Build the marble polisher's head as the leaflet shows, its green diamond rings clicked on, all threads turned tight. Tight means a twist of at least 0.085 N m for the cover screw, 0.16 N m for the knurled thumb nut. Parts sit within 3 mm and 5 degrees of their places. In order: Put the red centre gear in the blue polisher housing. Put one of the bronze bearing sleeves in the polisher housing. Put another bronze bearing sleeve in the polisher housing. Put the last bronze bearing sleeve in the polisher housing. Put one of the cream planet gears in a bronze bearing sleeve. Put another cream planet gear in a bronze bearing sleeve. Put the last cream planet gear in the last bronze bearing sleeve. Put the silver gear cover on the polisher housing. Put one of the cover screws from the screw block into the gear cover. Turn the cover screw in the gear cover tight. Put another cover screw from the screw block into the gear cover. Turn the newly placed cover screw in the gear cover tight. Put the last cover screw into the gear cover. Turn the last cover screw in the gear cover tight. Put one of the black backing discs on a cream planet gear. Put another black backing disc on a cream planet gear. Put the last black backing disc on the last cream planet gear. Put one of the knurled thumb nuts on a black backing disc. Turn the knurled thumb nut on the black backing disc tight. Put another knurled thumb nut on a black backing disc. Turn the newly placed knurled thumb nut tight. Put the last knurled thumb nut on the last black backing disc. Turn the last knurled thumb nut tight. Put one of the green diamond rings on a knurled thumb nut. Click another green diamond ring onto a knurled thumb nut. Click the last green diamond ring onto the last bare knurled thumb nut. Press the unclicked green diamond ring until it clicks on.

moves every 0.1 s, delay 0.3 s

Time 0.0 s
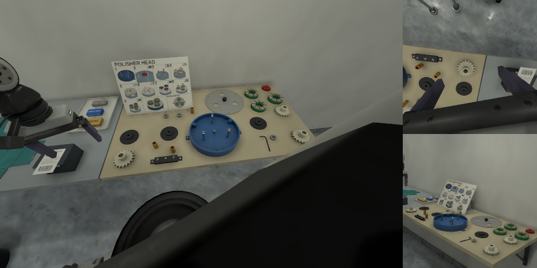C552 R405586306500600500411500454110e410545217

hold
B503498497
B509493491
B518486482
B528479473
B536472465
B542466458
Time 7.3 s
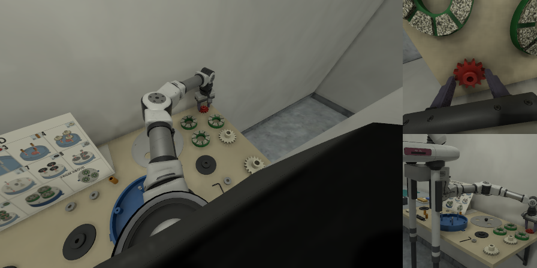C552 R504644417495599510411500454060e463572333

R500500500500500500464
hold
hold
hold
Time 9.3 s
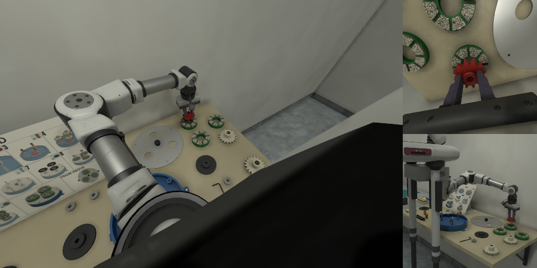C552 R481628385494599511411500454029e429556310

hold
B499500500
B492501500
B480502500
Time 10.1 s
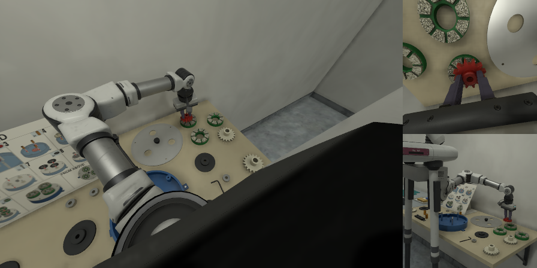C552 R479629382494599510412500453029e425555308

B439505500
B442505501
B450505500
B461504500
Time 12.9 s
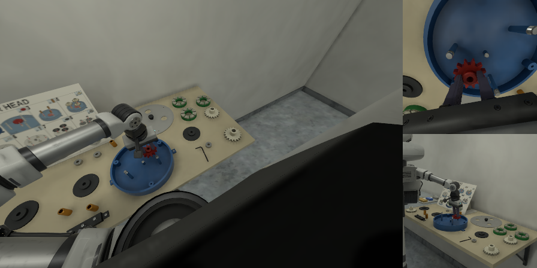C552 R438628327494599511412500452029e403549243

R498505497
hold
hold
hold
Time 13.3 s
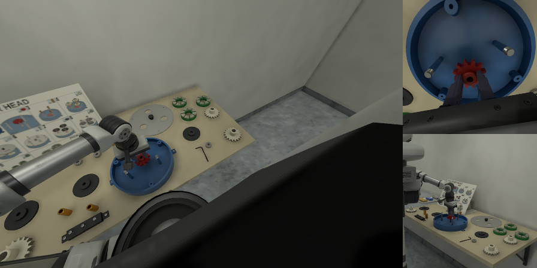C552 R433632320494599511412500452029e404551232

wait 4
R499500501
hold
R500500500
hold
R499500499
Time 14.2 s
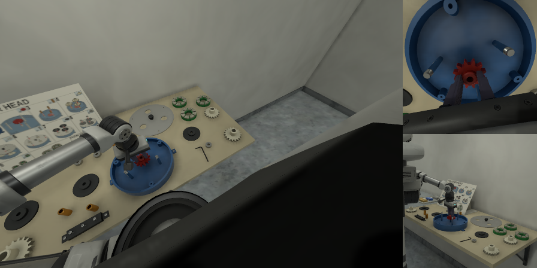C552 R433632320494599511412500452029e404551232

R498502497
R498505496
R499508498
R499510500
R500512500
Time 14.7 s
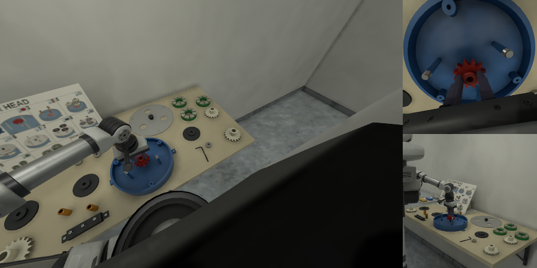C552 R432633319494599511412500452029e404551231

R501512500
R500510500
R500507500
hold
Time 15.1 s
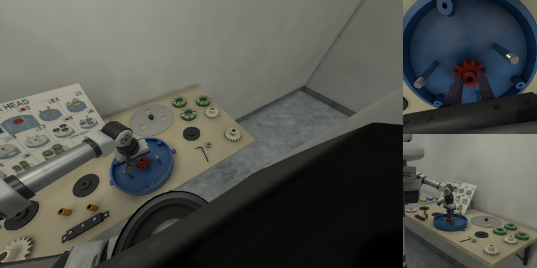C552 R432637319494599511412500452029e404553231

hold
hold
R500500499500500500515
hold
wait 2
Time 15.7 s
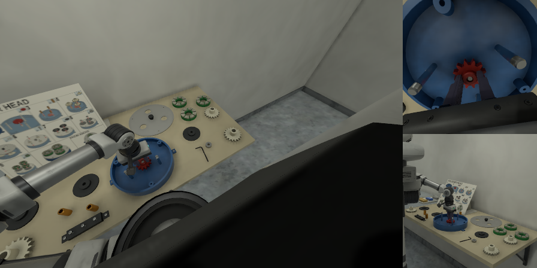C552 R432640319494599511412500452029e403555232

hold
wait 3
R497485500
R492472500499500500508
R477473499499500499500
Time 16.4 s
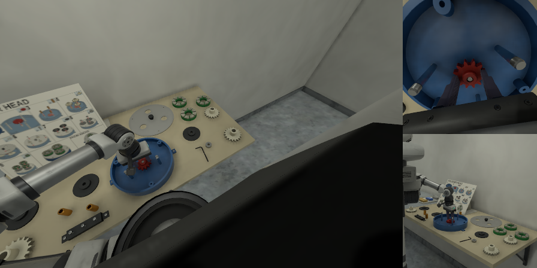C552 R432640319494599511412500452044e403555232

R462484499498500499500
R454493504498500499500
R454497513497500498500
R457499521497500498500
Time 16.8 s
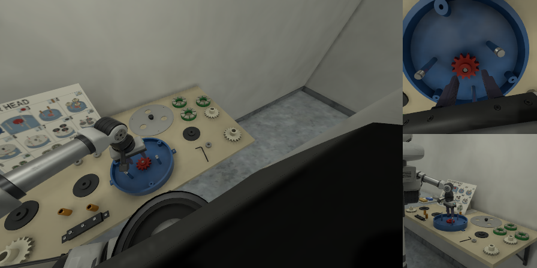C552 R427631319494599510412500452052e405550229

R460500528497500499500
R463500533497500500500
R465500536498500500500
R467501537498500499500
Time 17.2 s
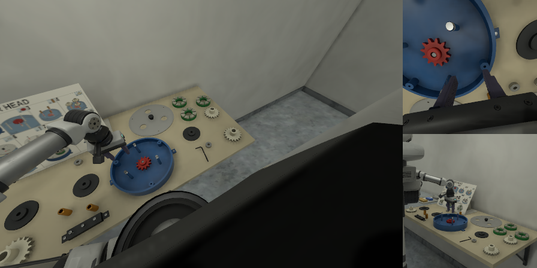C552 R408629324497600506412501452052e404552231

R469503536498500499500
R476506530498500500500
R483508522
R490508513
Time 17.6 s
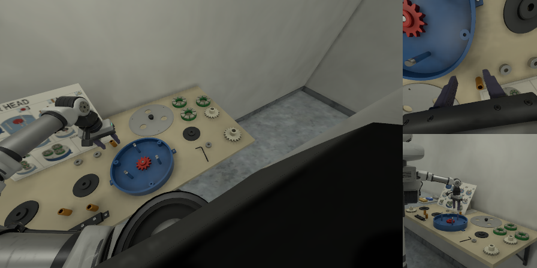C552 R393629338499600502412500452052e402556247

R495508506500500500500
R498505502
hold
hold
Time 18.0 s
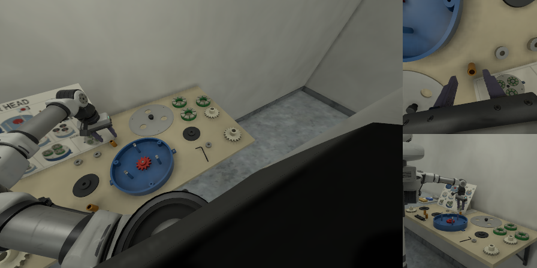C552 R386632348500600500412500452052e402561259

R499510499
R498520499
R498523499
R500518500
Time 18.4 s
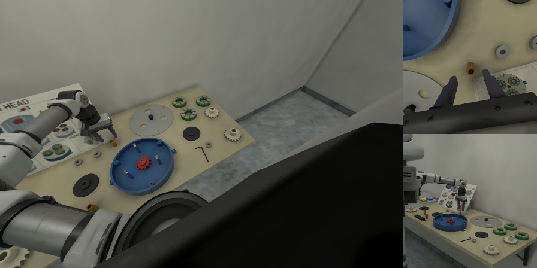C552 R385633349500600500412500453052e402562260

R500512500
R500508500
R500504500
hold
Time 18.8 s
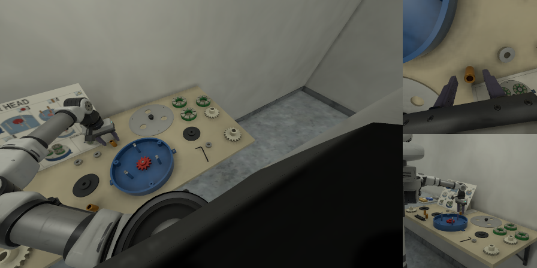C552 R384641348500600500412500452052e401566261

hold
R500500500500500500460
R500500500500500500460
R500500500500500500460
hold
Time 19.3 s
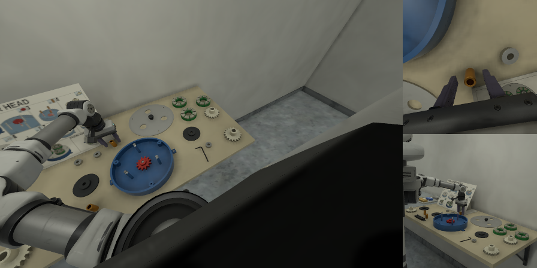C552 R384643348500600500412500452052e401567261

R500500500500500500461
hold
hold
hold
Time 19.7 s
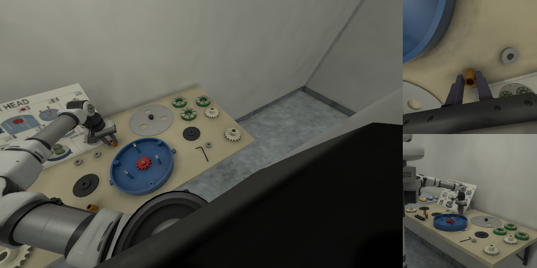C552 R384643348500600500412500452021e401567261

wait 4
R502483499
R506466498
R517457494500501500500
R529459489500502500500
R539466486500502500500
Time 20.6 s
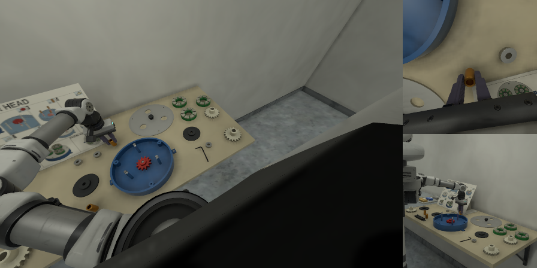C552 R385639348500600500412500452021e401566260

R545473484499502500500
R549479483499502499500
R549483483500503499500
R543489485
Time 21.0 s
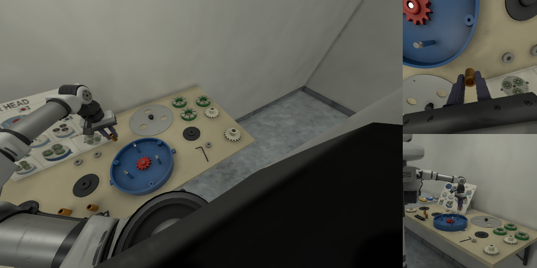C552 R398623343499600501411500455021e402555254

R535495488500502499500
R523501493
R512505496
R504505498
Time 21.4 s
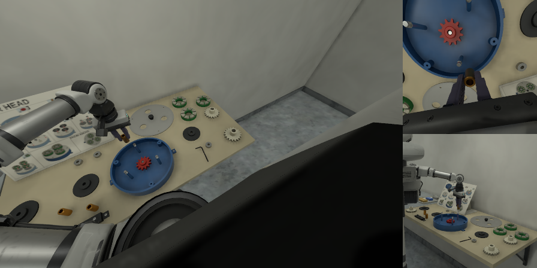C552 R417617337499600500409499458021e404548247

hold
R500500500
hold
hold
